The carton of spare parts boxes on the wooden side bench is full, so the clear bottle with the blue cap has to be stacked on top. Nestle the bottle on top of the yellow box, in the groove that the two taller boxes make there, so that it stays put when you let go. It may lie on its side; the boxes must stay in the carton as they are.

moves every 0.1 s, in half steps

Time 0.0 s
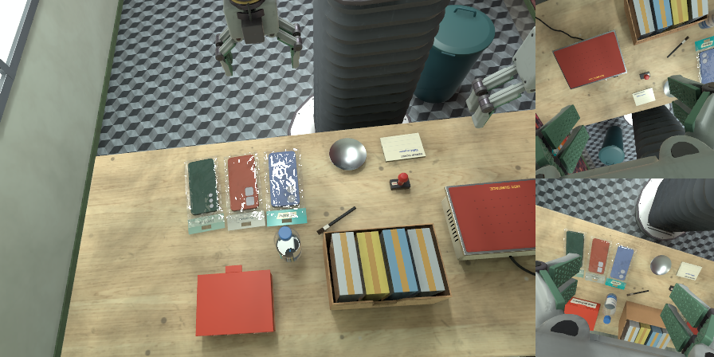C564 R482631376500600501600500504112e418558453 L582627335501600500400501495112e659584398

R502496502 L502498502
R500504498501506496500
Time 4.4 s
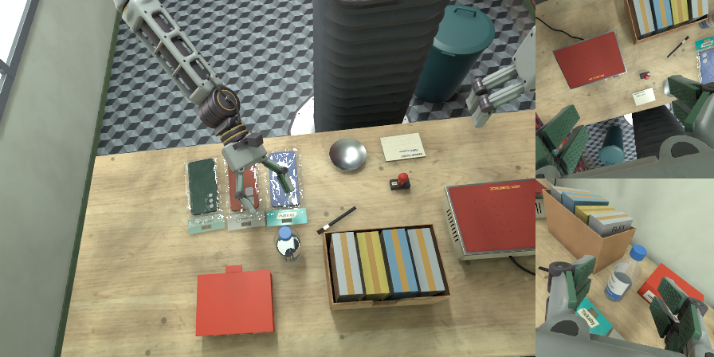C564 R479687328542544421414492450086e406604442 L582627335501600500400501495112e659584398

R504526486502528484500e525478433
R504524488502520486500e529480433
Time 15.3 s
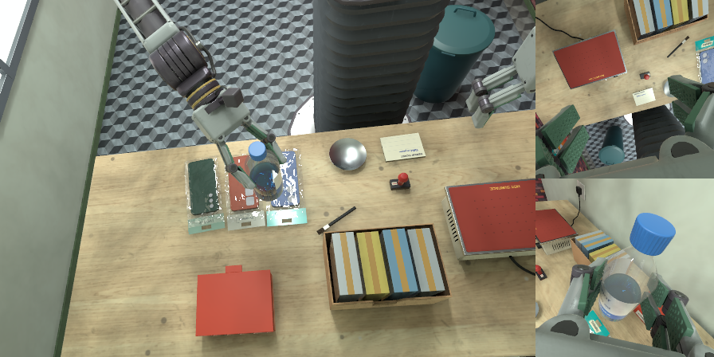C564 R481644326554555436424500435059e403612453 L582627335501600500400501495112e659584398

R524502501498492500500
R530506500500492500500e510544473
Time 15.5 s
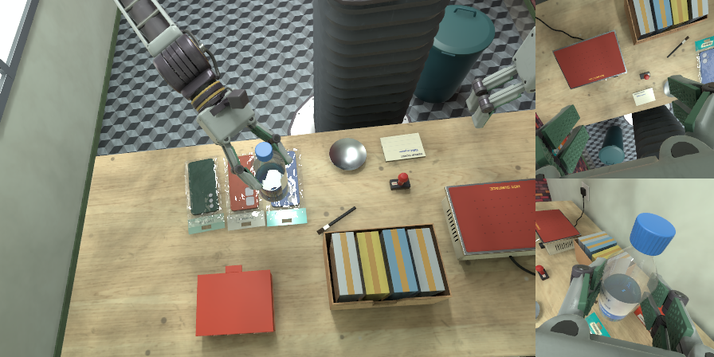C564 R483645326556554438426500433059e404614452 L582627335501600500400501495112e659584398

R537504497500490500500e513544465
R541502498500490500500e515544464
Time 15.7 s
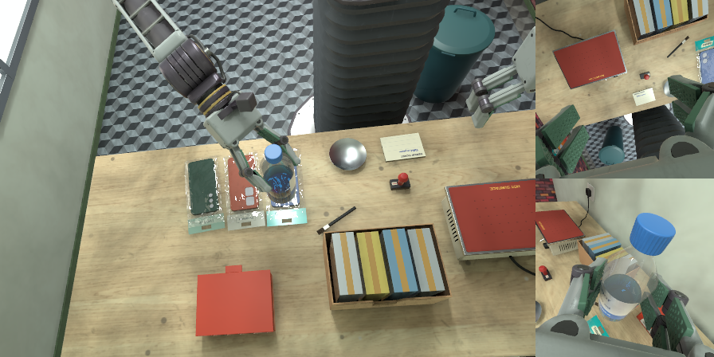C564 R488646325559554440428500430059e405618449 L582627335501600500400501495112e659584398

R541502498500490500500e515542466
R539500497498492500500
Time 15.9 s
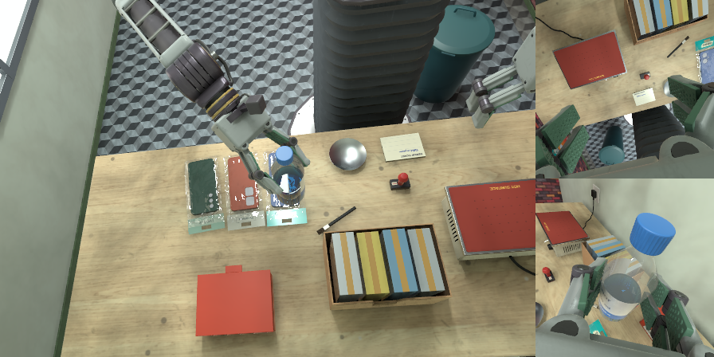C564 R492647324561555442431500428059e406622446 L582627334501600500400501495112e659584398

R539500497498492500500
R536496499500492500500
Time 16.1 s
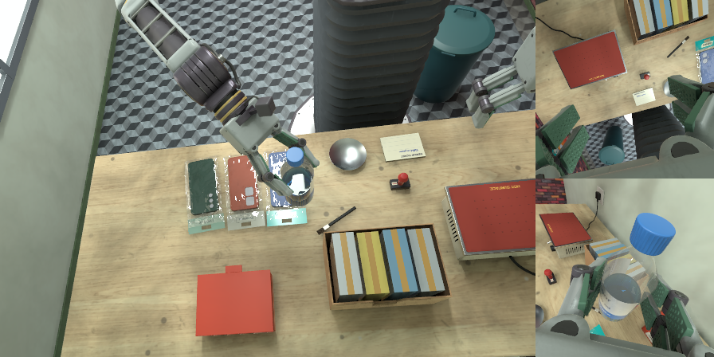C564 R496647324563554444433500426059e407626443 L582627335501600500400501495112e659584398

R533496498500494500500
R531496498500494500500
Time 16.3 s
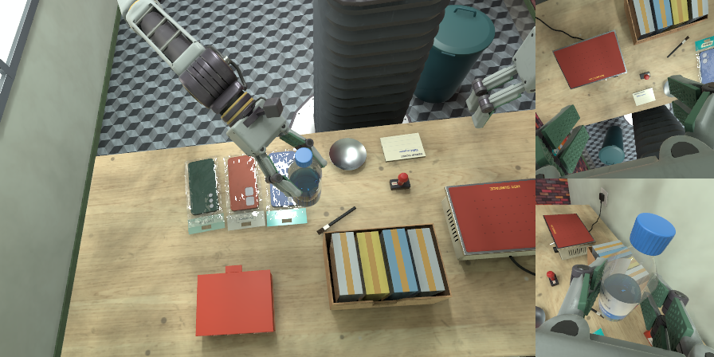C564 R499647323564554446435500424059e409628440 L582627335501600500400501495112e659584398

R531494498500494500500
R527494498500496500500
